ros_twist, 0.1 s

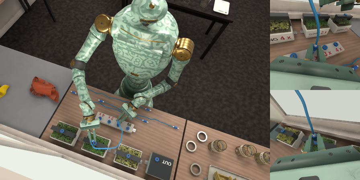R 653 -85 168, 74 45 -50, 51 -86 0, 14. L 475 12 101, 77 -40 -49, -47 -88 -1, 14. Base. Camera 747 139 1226, -43 -8 -90, -34 94 7

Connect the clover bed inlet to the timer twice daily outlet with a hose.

right_twist: {linear: {x: 0.000, y: 0.000, z: 0.000}, angular: {x: 0.00, y: 0.00, z: 0.00}}
right_gripper: {position: 0.000}
left_twist: {linear: {x: 0.000, y: 0.003, z: -0.002}, angular: {x: 0.00, y: 0.00, z: 0.00}}
left_gripper: {position: 0.000}
cmd_vel: {linear: {x: 0.000, y: 0.000}, angular: {z: 0.00}}
